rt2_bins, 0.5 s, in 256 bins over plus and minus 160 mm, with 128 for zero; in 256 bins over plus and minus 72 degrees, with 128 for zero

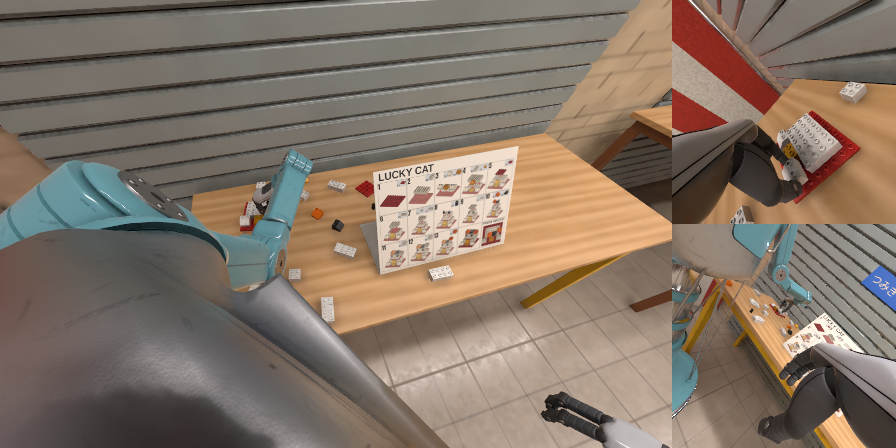R 343 -230 151, 3 17 -98, 17 97 17, 60, tips 15 10 125, 21 84 126, 4 85 125. L 321 569 53, 0 0 -100, 75 -66 0, 15, tips 14 -27 125, 15 -68 126, 6 -45 63. Base. Head 45 52. Camera 101 53 660, 43 43 -79, 71 -71 0

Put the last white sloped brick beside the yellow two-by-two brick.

0 128 128 128 128 128 128 97 128 128 128 128 128 128 128 128 128 130 130 114 128 128 127 254 128 128 128 128 128 128 128 128 128 128 128 128 128 128
